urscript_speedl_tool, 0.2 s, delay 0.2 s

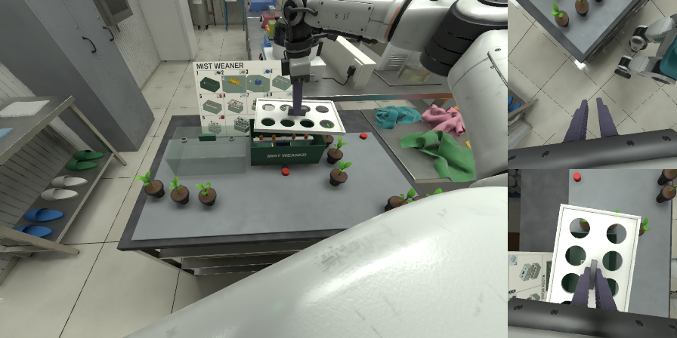R 145 323 510, 17 98 -1, -7 0 -100, 12. L -425 238 8, -1 100 0, 83 1 -56, 20. Base. Head -23 52. Camera 528, 0 78 62, 100 0 0

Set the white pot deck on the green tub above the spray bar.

speedl(in_tool([-0.012, -0.002, -0.003, 0.00, 0.01, -0.02]), a=5) # right
rq_move(241) # right
speedl(in_tool([0.000, 0.000, 0.000, 0.00, 0.00, 0.00]), a=5) # left
rq_move(216) # left
set_base([0.000, 0.000, 0.00])
set_head([0.00, 0.00])
